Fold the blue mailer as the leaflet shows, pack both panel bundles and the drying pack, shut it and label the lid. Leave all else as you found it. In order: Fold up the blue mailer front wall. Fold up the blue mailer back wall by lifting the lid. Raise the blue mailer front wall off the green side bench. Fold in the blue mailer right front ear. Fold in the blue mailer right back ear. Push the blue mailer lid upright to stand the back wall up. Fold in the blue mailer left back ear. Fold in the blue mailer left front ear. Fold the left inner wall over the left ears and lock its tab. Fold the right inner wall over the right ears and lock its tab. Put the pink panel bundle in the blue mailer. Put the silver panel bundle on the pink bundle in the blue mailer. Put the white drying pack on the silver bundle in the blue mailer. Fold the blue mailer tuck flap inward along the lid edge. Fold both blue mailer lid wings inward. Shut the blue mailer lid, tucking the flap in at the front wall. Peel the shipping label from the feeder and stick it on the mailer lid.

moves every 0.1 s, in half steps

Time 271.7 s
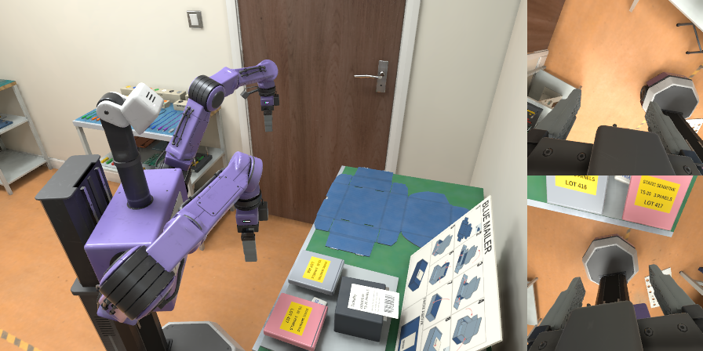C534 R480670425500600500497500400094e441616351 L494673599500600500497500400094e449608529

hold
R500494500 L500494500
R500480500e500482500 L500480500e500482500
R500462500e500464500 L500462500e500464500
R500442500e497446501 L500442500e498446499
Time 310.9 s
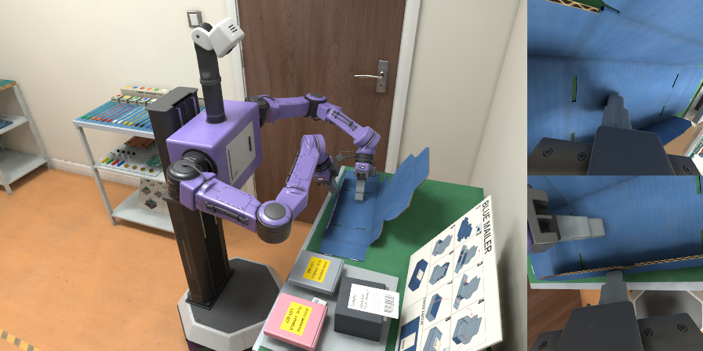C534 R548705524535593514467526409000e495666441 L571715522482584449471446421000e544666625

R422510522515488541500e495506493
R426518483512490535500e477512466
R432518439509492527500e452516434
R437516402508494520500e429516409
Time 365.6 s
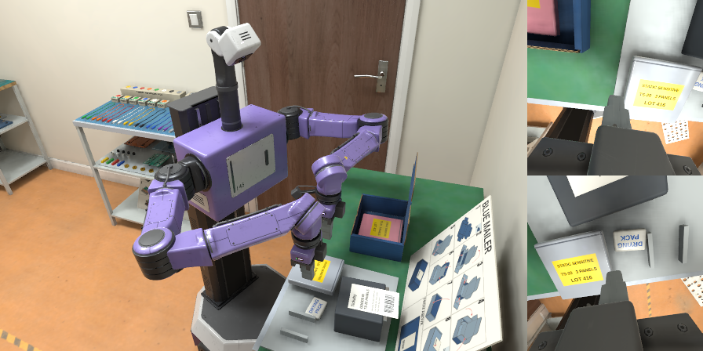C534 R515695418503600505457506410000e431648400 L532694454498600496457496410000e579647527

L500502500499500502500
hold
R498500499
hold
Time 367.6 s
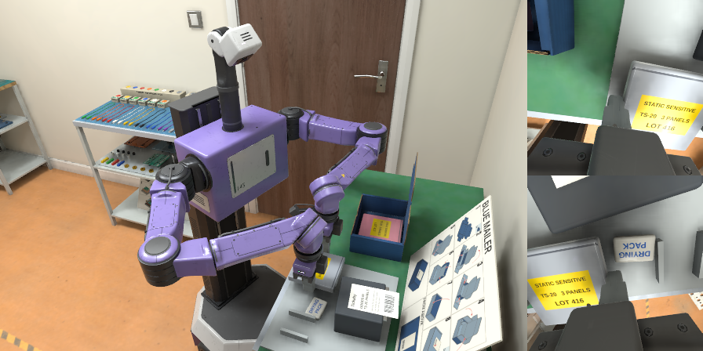C534 R516705419502600503458504409000e432653400 L530705451499600497459497409000e577652523

R547404550e554454509 L537404534
R566422566503498499500e575460515 L556420550496498503500
R580444577e594470522 L570442561
R588466588503496499500e602480528 L576466571
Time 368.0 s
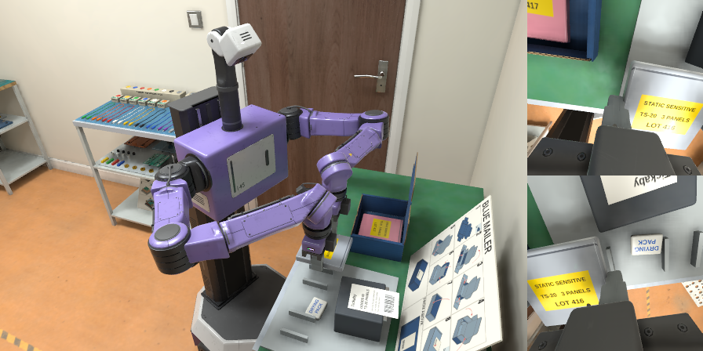C534 R523693425502600503459503409000e442646401 L537693458499600496460496409000e581645531

R593482593 L583482577499498502500
R594492594504496497500 L584492577499496502500e527512607
R596496594 L586496578e521514611
R596498594 L585496580e516520613
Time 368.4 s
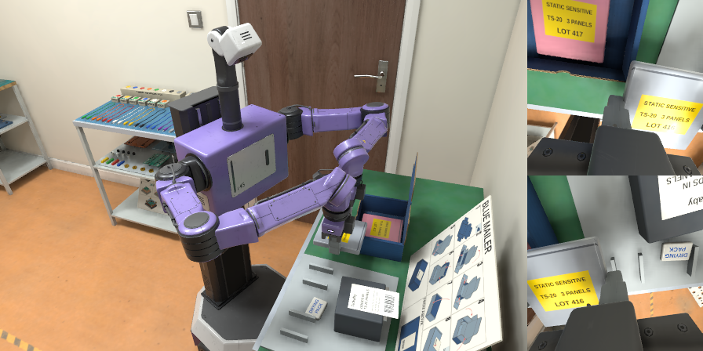C534 R536691437501600503460503408000e457643407 L550691469498600497461496408000e585646547

R595498596504496497500 L585498580497498501500
R595498596e598496568 L585498580497498501500
R595498596504496496500e595498574 L585498580497496501500
R595498596e592502581 L585498580
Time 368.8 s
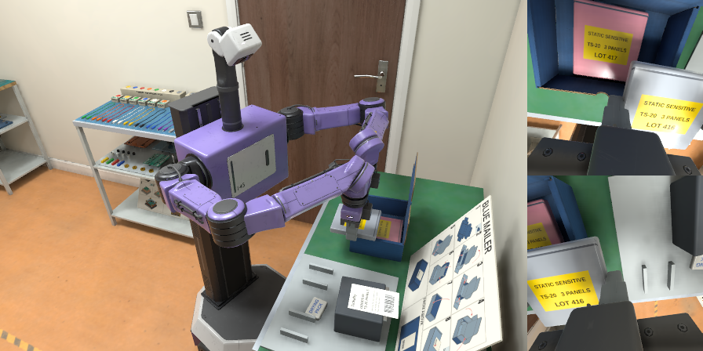C534 R550691449501600503461503408000e472642416 L563691482499600496462496408000e586648564

R595498596504496497500e588508588 L585496580
R593498595504496497500 L585498580
R579498584 L572498567499498502500
R553498560 L548498544
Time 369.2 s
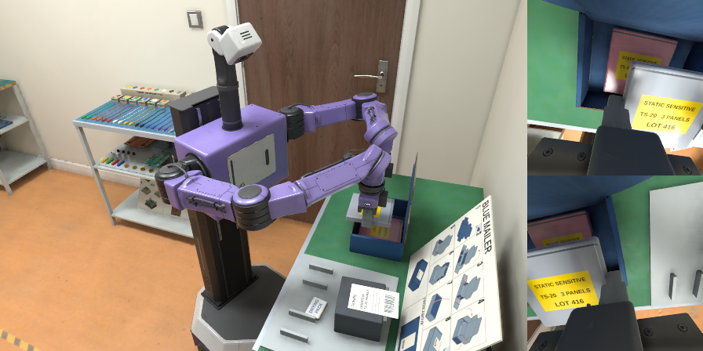C534 R564691461501600503463503407000e485643430 L576691494499600496463496407000e584649579

R529498537
hold
hold
hold
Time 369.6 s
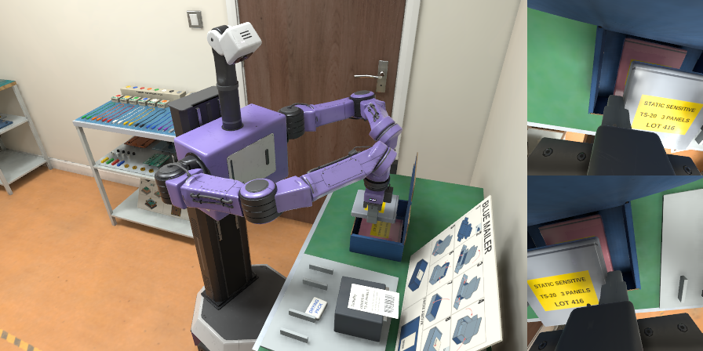C534 R567691464501600503463503407000e488643434 L580691497499600497463497407000e583649582

L495498497496500503500
hold
hold
hold
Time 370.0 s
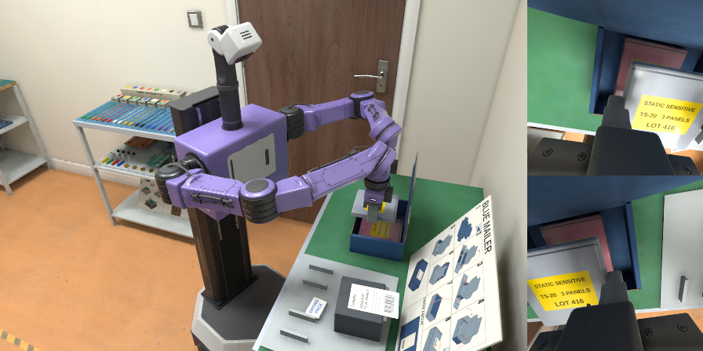C534 R567691465501600503463503407000e488643434 L580691498499600496464496407000e583649582

R521514503 L513512487e504514493
R537530498 L529530481
R542552496 L535552479
R535566497 L528568480
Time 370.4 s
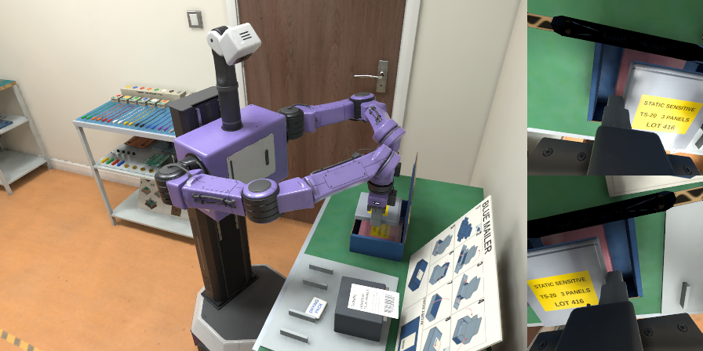C534 R570694463501600503463503407000e490645437 L583694496499600496464496407000e583651581

R521578503504498497500e512546512 L513578487
R510578507e504546504 L503578490497500501500e500518500
R505566509 L497564492e498524504
R504548511 L496548494
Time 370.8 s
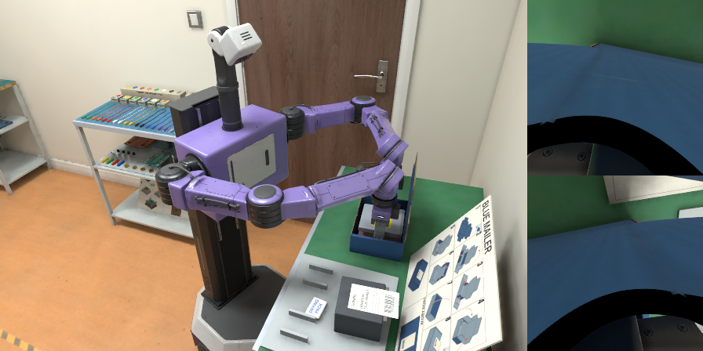C534 R573705462501600503463504407000e491651439 L585705495498600497464496407000e583654581

R504534511 L496534494
R502526510 L496524496
R499516506 L496516498
R498508504 L497508501
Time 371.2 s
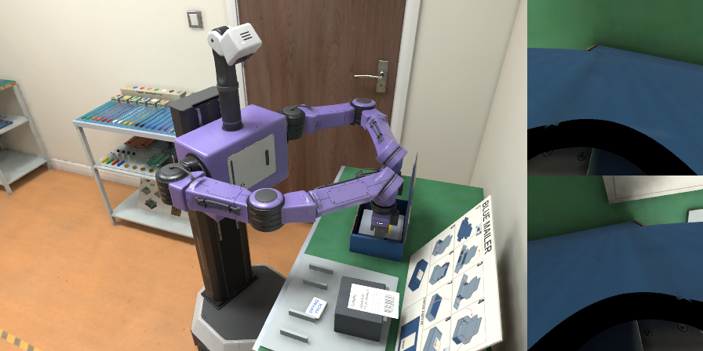C534 R573710462502600503464504407000e491654438 L586710495499600496464496407000e583656581

R496502498 L499502506
R496494494 L500494509
R496466494 L501466507
R498434495e496470494 L502434505e499490506
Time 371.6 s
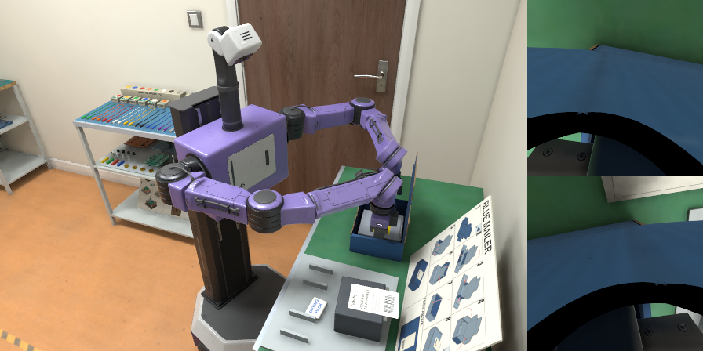C534 R572710462502600504464505407000e490653437 L586710496498600495464495407000e583656583

R499406497e500460500 L501406503e504474497
R498398499 L499398502
R498420499 L499420502
hold
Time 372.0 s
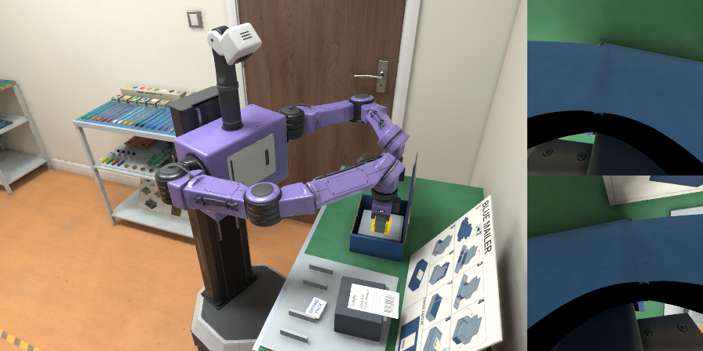C534 R572696462503600505464505407000e490647437 L586696497498600495464495407000e583652582

hold
hold
hold
hold
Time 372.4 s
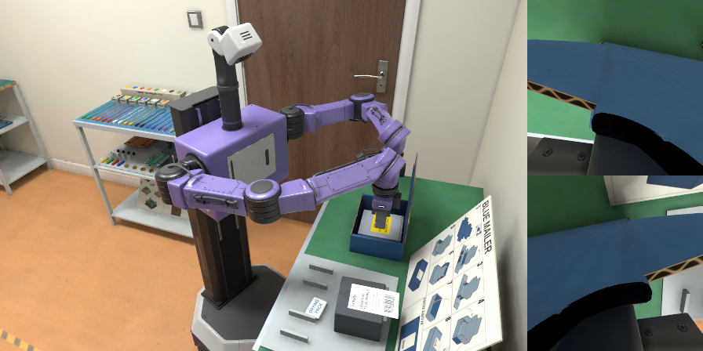C534 R572694462503600505464505407000e490646437 L586694497498600495464495407000e583651582

hold
hold
R469484467495478502540 L496474509491522500540
R438472436492454503540e454494430 L492446521482546500540
R408466406490434502540e424494397 L486422529475566501540
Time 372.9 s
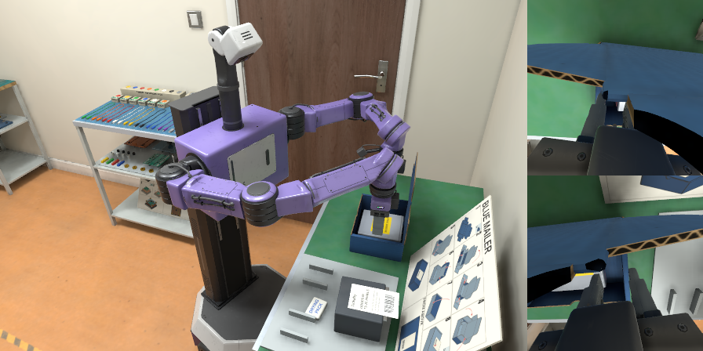C534 R568692457502600502475503403048e488645434 L585690498497600491453490412040e582651584

R392472393493422501515e408506388 L480416526473576500517
R388484389495418502500e398518391 L477422502474578498500
R388494389497416501500e398530400 L473434473475580497500
R390500390499414502500e392538411 L468444444476580495500e515496465
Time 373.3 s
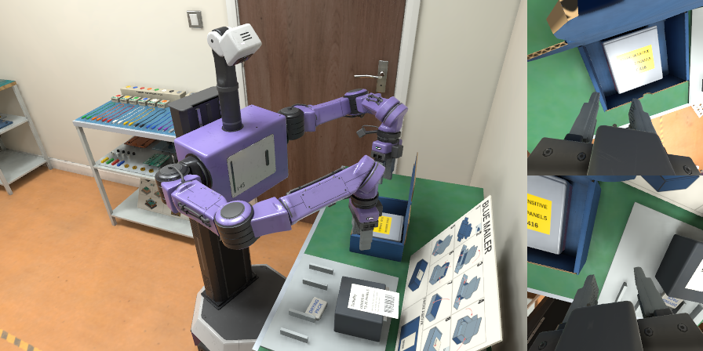C534 R552689441501600500516500401054e474647418 L582678499492598479423481440044e580650590

R388502389499414502500e390542421 L464450424477582493500
R387504390499414502500e390540434 L460456413477582493500
R387504390499414502500e385540443 L460456409477582493500
R387504390499414502500e387540453 L458458408477582493500
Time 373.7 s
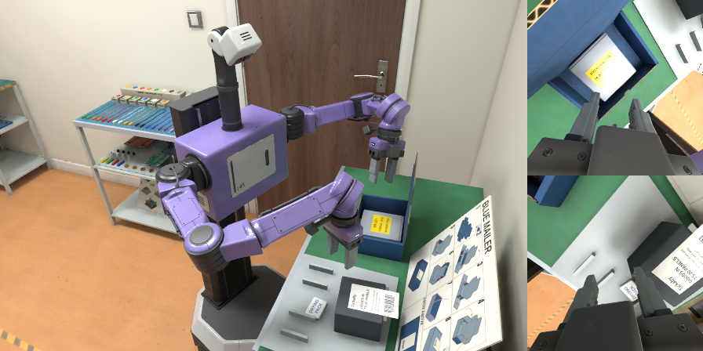C534 R536689425501600501556500417054e458653407 L576671486485595473404479479044e583650581

R390508394499416502500e389544463 L458456408477582493500
R405534408499428502500 L458458410477582493500
R425558427499444502500 L458456410477582493500
R452558454499464502500 L459458411476580490500
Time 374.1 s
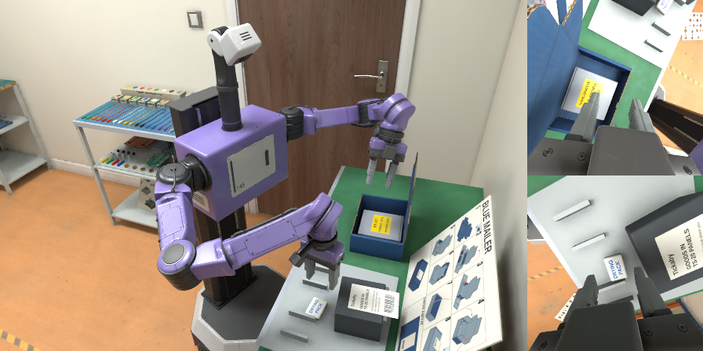C534 R522694411501600501582500443054e442660402 L570665472476593471404483523044e586650566

R475540474 L462460414477576493500
R489518490 L471470437483558494500
hold
hold
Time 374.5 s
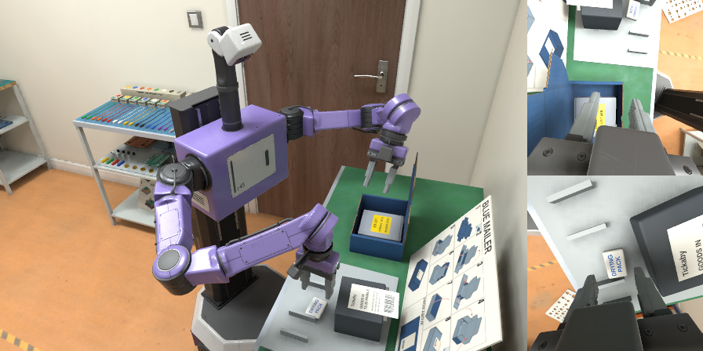C534 R520698409501600500585500448054e439664401 L566661463470591471415488551044e587649554

L496496496
hold
hold
R497522496
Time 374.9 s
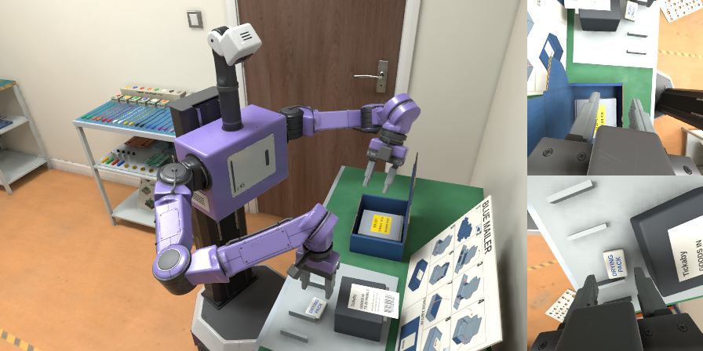C534 R520698409500600500585500448054e439664402 L566660463470591471415489552044e586649553

R496544496500498500500e493532505
R494564495e489544508 Le498508499
R494572495e488550510
R496574496e488548510
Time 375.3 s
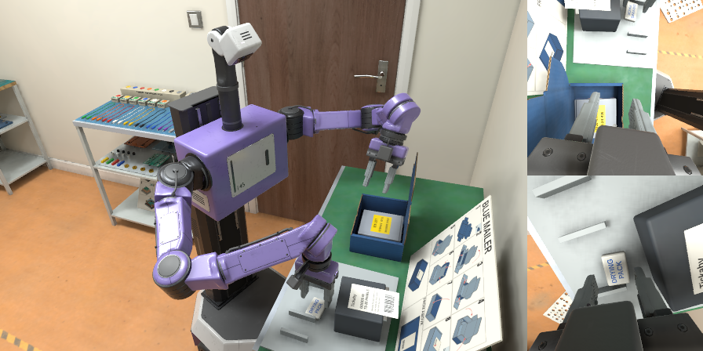C534 R519707409500600500586500448054e437669402 L566660463470591471415489552044e586650553

R497572496e490544511
R498554499
R500532500
hold
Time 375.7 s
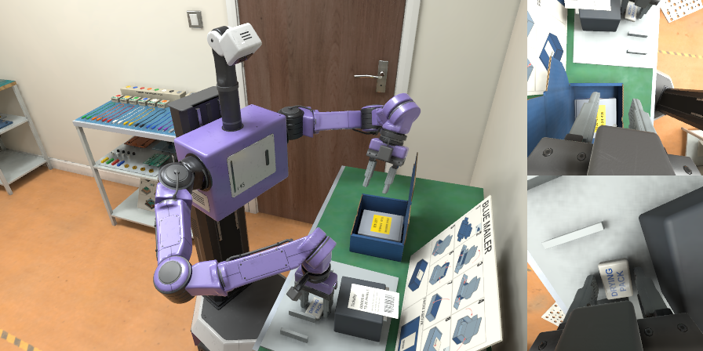C534 R519715408500600500586500448054e436674404 L566660463470591471415489552044e586650553

hold
hold
hold
R500500500500500500482
hold
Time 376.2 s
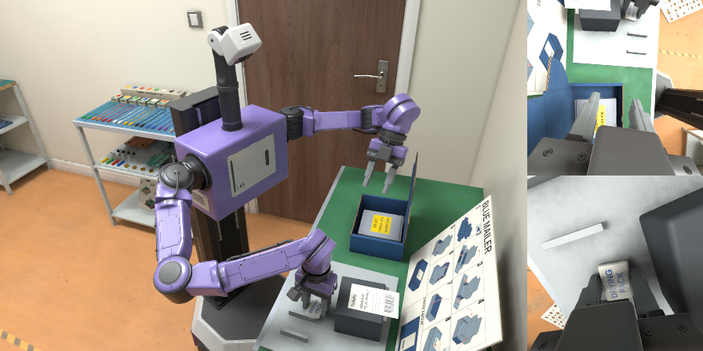C534 R519715408500600500586500448039e436675404 L566660463470591471415489552044e586650553

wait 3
R500500500500500500495
R500478500
R500438500
R500396500e512440486
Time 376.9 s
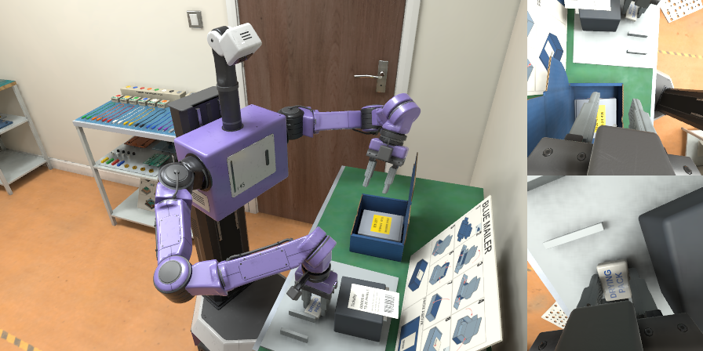C534 R519713408500600500586500448039e436673403 L566660463470591471415489552044e586650553

R500370500e514426485
R505370512500506500500
R516390530500516500500
R529422554502528501500
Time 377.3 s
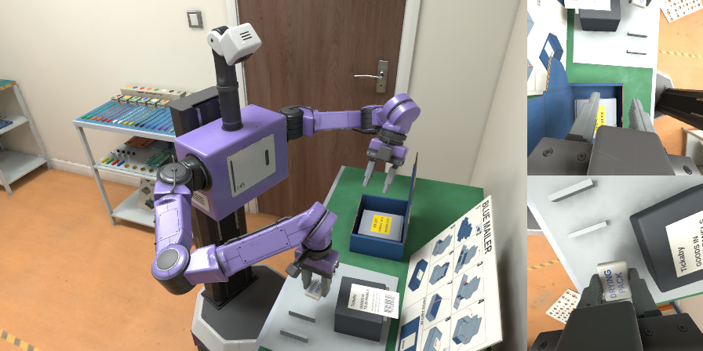C534 R519694410501600500584499446039e439662401 L566660463470591471415489552044e586650553

R543456575500538500500e556452508
R559484587502538501500e568472516
R579502593500530500500e590486526
R595512592500520500500e600494536
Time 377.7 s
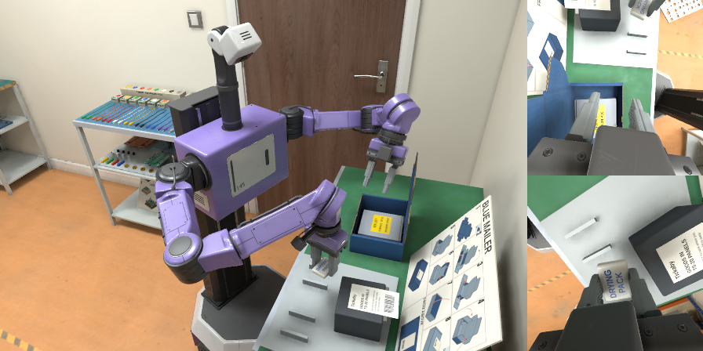C534 R527689421500600500573500432039e448656403 L566660463470591471415489552044e586650553

R607518591e608502547
R594516576
R564512552
hold
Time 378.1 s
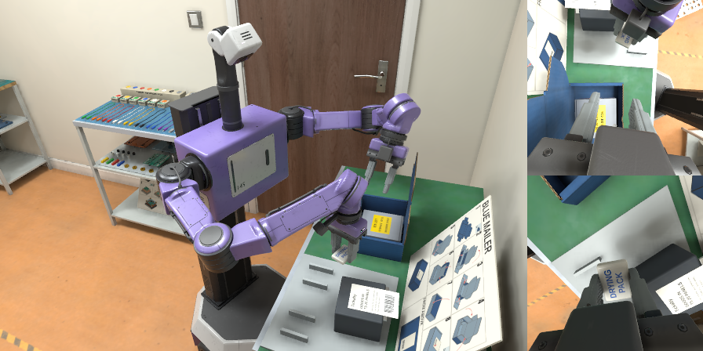C534 R541691433500600500570500429039e463655409 L566660463470591471415489552044e586650553

hold
hold
R502500501 L500500500
hold
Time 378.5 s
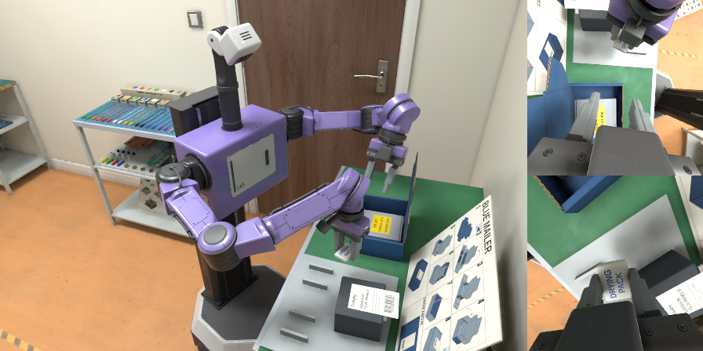C534 R543692434500600500570500429039e464656410 L566660463470591471415489552044e586650553

B500500504
B500500515
B500500532
L503500504 B500500550
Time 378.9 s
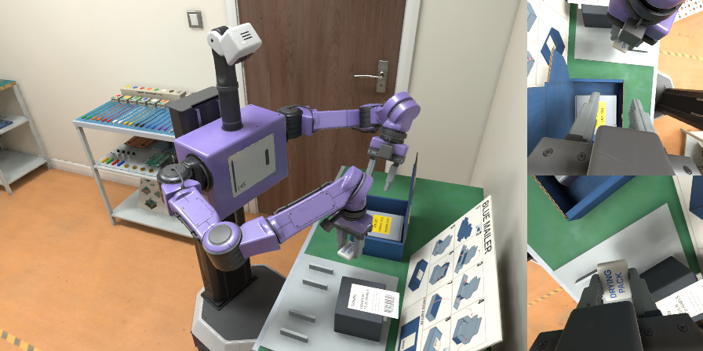C534 R546692437501600500573500431039e469656411 L568660466471591470413489549044e585650557

R503500504 B500500563
B500500571
R501498503 B500500574
L499498502 B500500572
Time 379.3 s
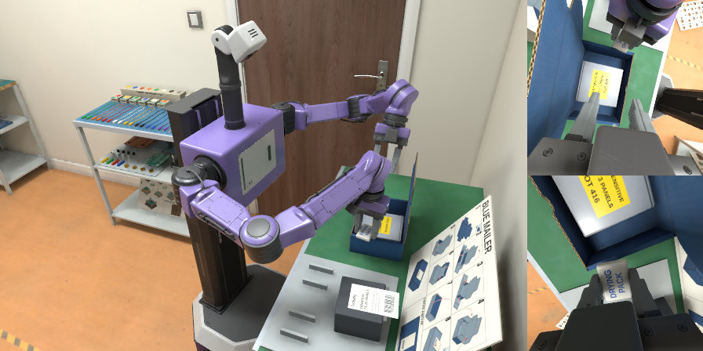C534 R562692456500600500584500446039e491656415 L578660489477591465406489532044e578650581

B500500567
B499500556
L498500499 B499500543
L497500496 B500500526
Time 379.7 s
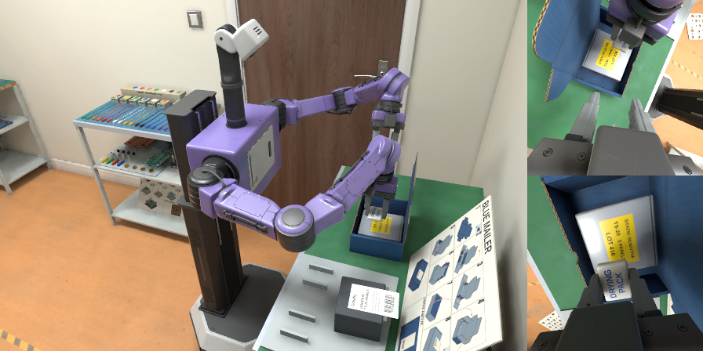C534 R572692474500600500592500461039e509656422 L583660510483591461402489516044e567650600

R497500496
L499500493
hold
hold
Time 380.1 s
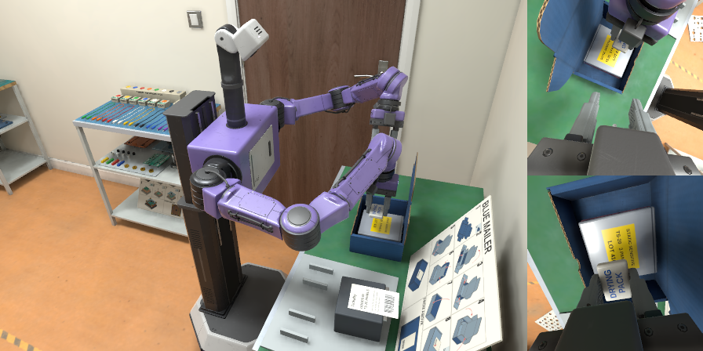C534 R573692476500600500593500463039e511656423 L583660511484591461402489514044e566650602

hold
R500500500
hold
L500500500
hold
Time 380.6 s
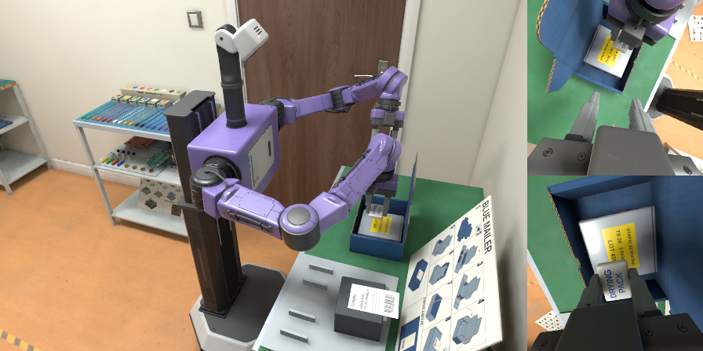C534 R573692476500600500593500462039e511656422 L583660511484591461402489514044e566650602

hold
R501524503 L529494487496508496500
R503546504 L558490473490516493500
R504568506e499546506 L585486459486524488500e516504436
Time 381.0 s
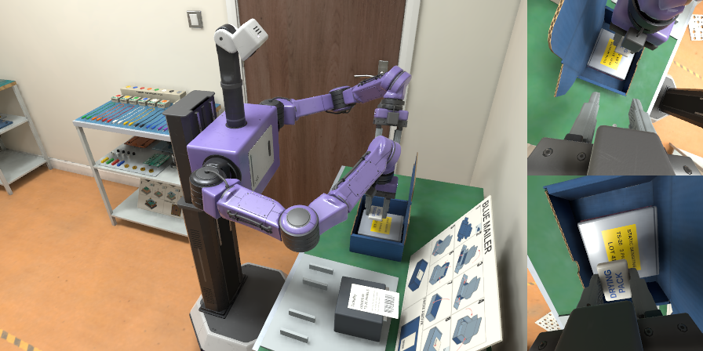C534 R573695476500600500593500462039e511657423 L587659509484590460402491519044e567650600

R504576504500498500500e497552505 L597484452484528488500e518508427
R504568504e496548504 L600484451482530487500e518506418
R501552503e497536505 L594484450484528488500e511494419
R501532503 L562490446487520489500e509482433
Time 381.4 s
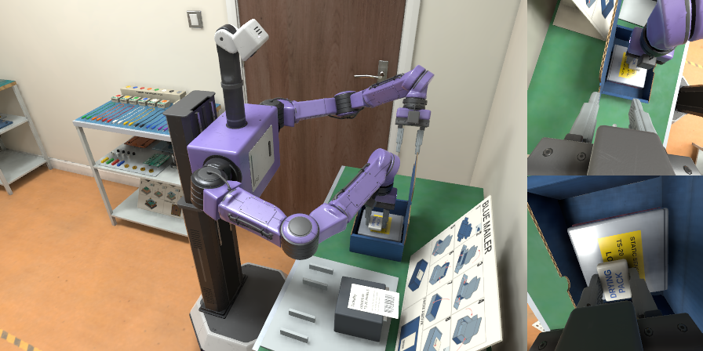C534 R574705477500600500593500463039e510664423 L602657502483587455406499534044e569650588

L527496437e504480446
L496500431e502490450
L477502429
L474502427
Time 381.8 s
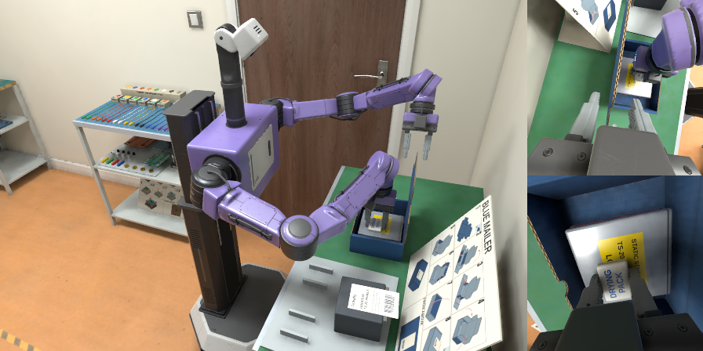C534 R574707477500600500593500463039e510665424 L602657492483587453407502537044e570648580

L472502430
L479502447
L486502469
hold
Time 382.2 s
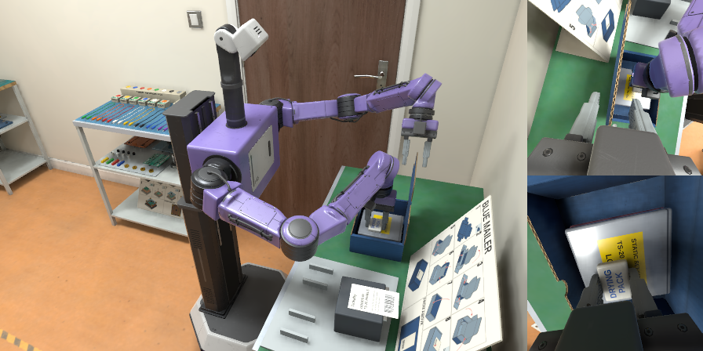C534 R574707477500600500593500463039e510665424 L599657484483587453407502537044e570647574

hold
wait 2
R498500499
hold
R498500499500500500540 L500500500500500500462
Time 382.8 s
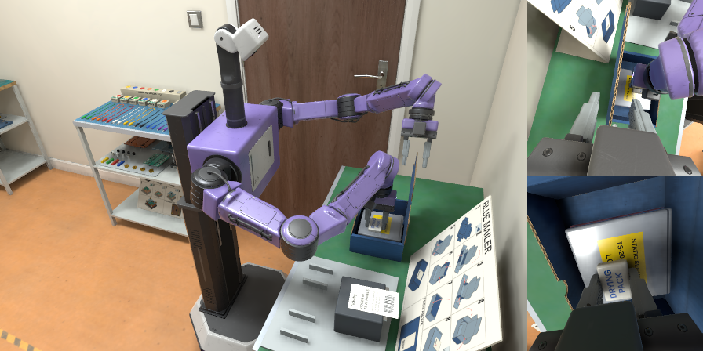C534 R574707477500600500593500463039e510665424 L599657484484587453407502537044e570647574

R500500500500500500540
R500500500500500500529
hold
hold
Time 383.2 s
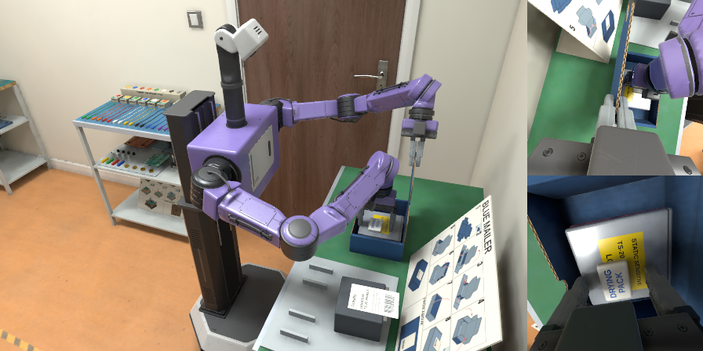C534 R574707477500600500593500463082e510665424 L599657484483587453407502536007e570647574

L498500499500500500497
R499496502497500492500 L497500501497500492504
R497490501494500481500 L495500502491500478500
R495486502488500470500 L492500503486500464500e504534546
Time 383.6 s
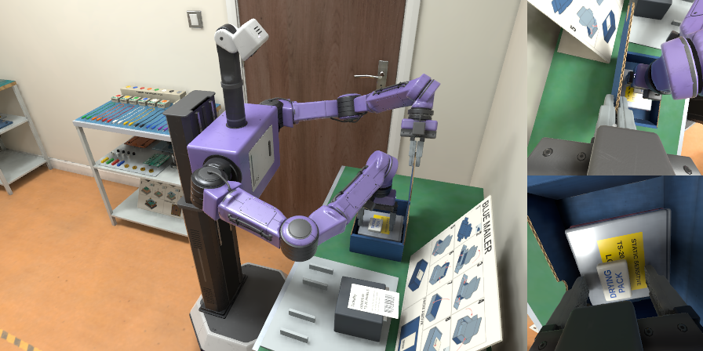C534 R574706477503600499593497463082e510665423 L599657484486587452407505536007e570648575

R492482503486500462500 L489502504482500455500
R494482504486500464500e482506478 L488502505480500450500
R496488503490500475500 L489504504481500448500e495536564
L489506504479502447500e492526570
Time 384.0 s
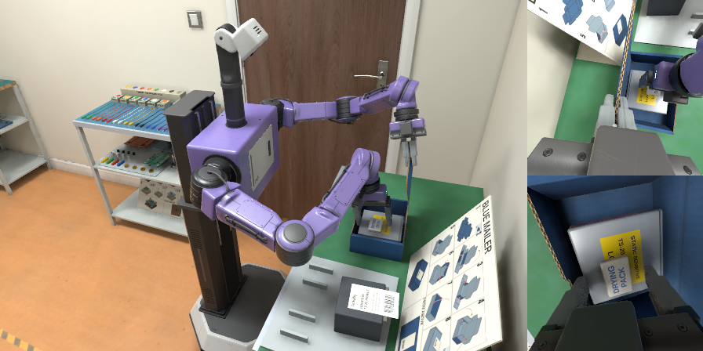C534 R573704477521597492591478464082e507666420 L597657485506583444411530534007e570654584

L491506505479502447500e490526564
L491508505479502447500
L492510503479502447500
R500500500 L497510501479500447500
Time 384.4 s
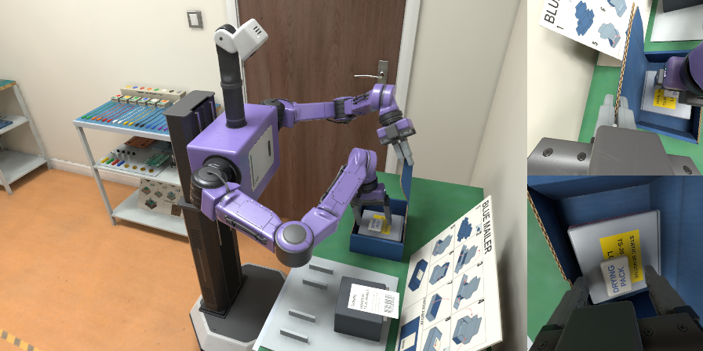C534 R573703477523597491590475464082e507666419 L596658485527572436423556530008e568658593

L503512499479500447500e483548543
L510514498479500447500e481550538
L513514495481500448500e480556535
L519516494481500448500
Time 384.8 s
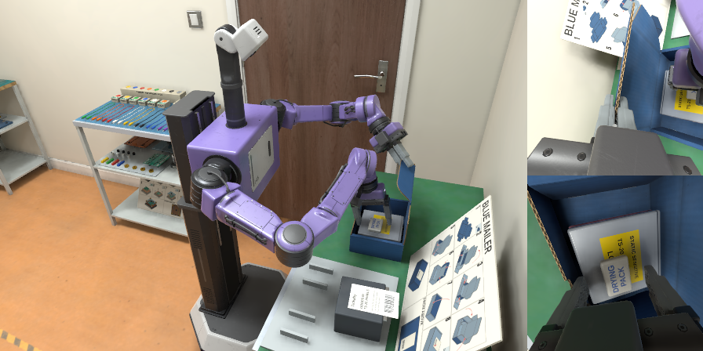C534 R573703477523597491590475464082e507666419 L596659485544555429441577523007e566665600

L521516493479500447500
L524518492479500447500
L524520492479500447500
L519518494484500456500
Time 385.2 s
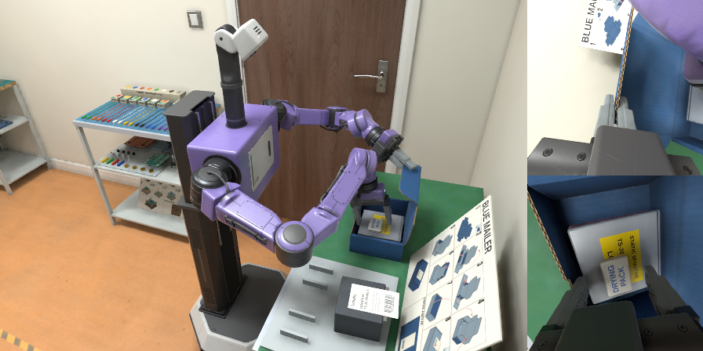C534 R573703477523597491590475464082e507666419 L599661484556534424464592514007e562672604

L513514495
L504506500497500492500
L496498503505500516500e506490492
L490494506513500533500
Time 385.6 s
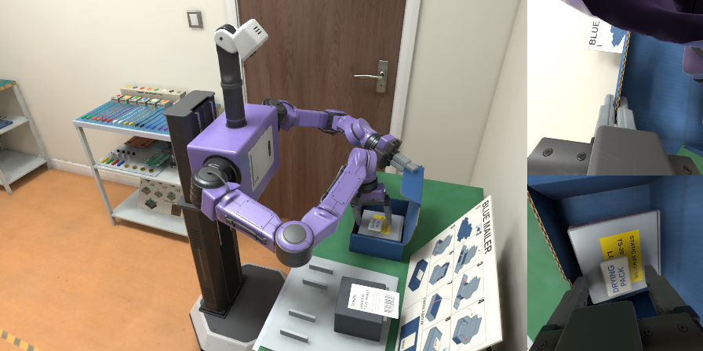C534 R573703477523597491590475464082e507666419 L600662484559525423473596511007e561675605

L486490506518500545500
L483490507521500548500
L483488507520500550500
L483488507520500550500e520450472
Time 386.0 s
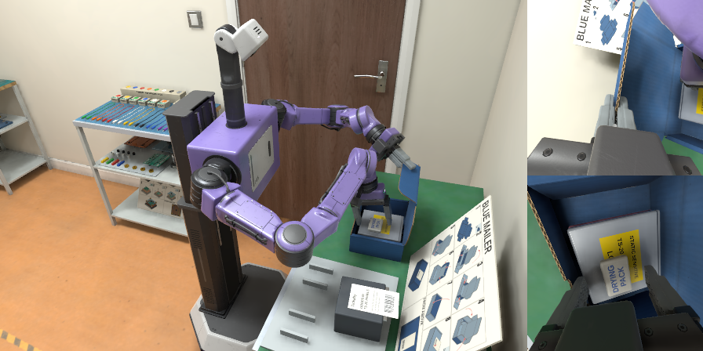C534 R573703477523597491590475464082e507666419 L598661484551545427451585519007e564668602

L483490507520500550500e519454467
L486492506517500542500e514466471
L489494504513500529500
hold
